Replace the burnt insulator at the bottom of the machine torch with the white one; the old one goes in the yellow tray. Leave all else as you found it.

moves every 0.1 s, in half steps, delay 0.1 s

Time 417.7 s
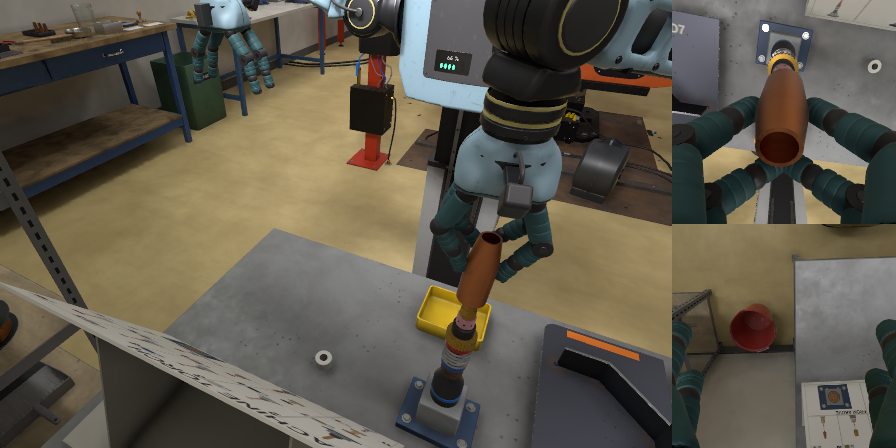C536 R454552427500600500588500452112t519434631i519566631m481566631r481434631e460510502 L537565323500600500405500530022t519518630i519480631m481496625r481505625e607526353

L503442502
L503460502
L504478501
hold
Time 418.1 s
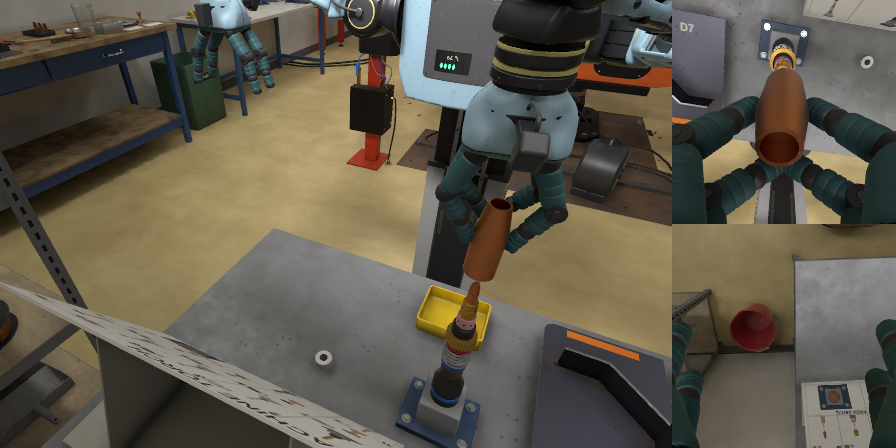C536 R454552427500600500588500452112t519434631i519566631m481566631r481434631e460510502 L537556323500600500405500530022t519518630i519480631m481496625r481505625e605521354

hold
hold
L501488523
L497480547e507486500
L495480581e520480499
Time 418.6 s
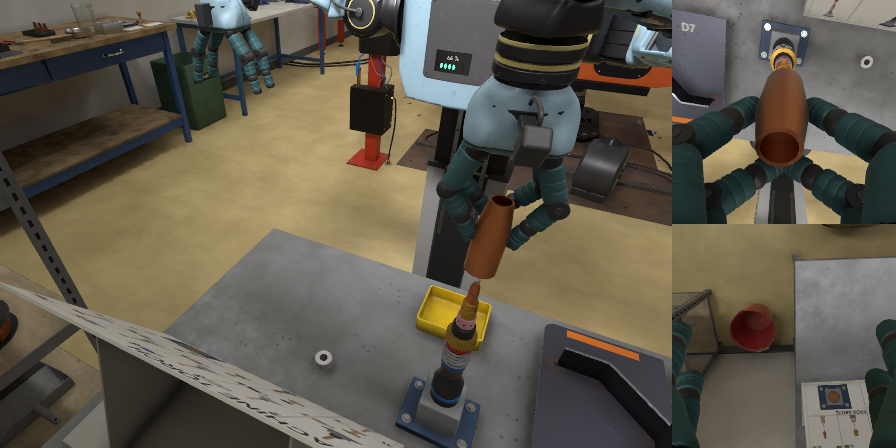C536 R454552427500600500588500452112t519434631i519566631m481566631r481434631e460510502 L537555323500600500405500530022t519518630i519480631m481496625r481505625e605521354

L492490609e523478499
L490512630t500463477e526484498
L490538637e517496497
L490568630
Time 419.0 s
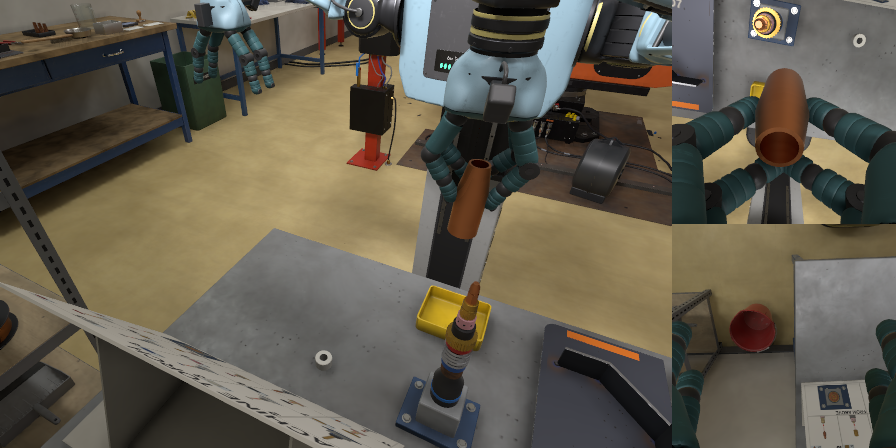C536 R454552427501600500588500452112t519434631i519566631m481566631r481434631e460510502 L535554341500600499405500530022t519518630i519480631m481496625r481505625e610517354

L493592619
L493610605
L494618596
L494626589
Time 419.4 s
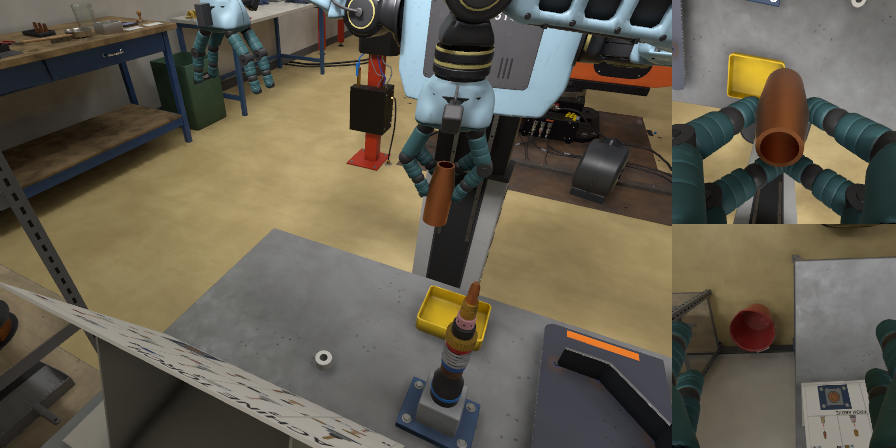C536 R454552427501600500588500452112t519434631i519566631m481566631r481434631e460509502 L534567357500600499405500530022t519518630i519480631m481496625r481505625e610521353

L495628584
L497632578
L496634573
L496638565i500552453
